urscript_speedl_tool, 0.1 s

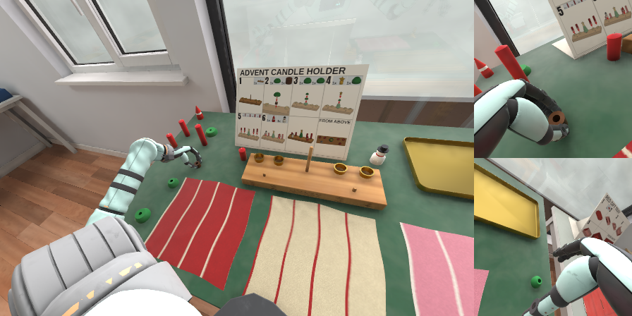R 628 349 21, 0 100 0, 83 0 56, 81, tips 13 -10 103, 18 89 104, 3 90 105. L -242 494 468, 40 91 -14, -34 0 -94, 17, tips 13 -24 104, 17 -53 105, 3 -54 105. Base. Head 42 36. Camera 510, -12 72 69, 99 16 0

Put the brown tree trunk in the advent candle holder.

speedl(in_tool([0.000, 0.000, 0.000, 0.00, 0.00, 0.00]), a=5) # right
rq_move(0) # right
set_thumb([0.000, 0.000, 0.000]) # right
set_index([0.000, 0.000, 0.000]) # right
set_middle([0.000, 0.000, 0.000]) # right
speedl(in_tool([0.009, 0.001, -0.026, 0.00, 0.00, 0.00]), a=5) # left
rq_move(247) # left
set_thumb([0.000, 0.000, 0.000]) # left
set_index([0.000, 0.000, 0.000]) # left
set_middle([0.000, 0.000, 0.000]) # left
set_base([0.000, 0.000, 0.00])
set_head([0.00, 0.00])
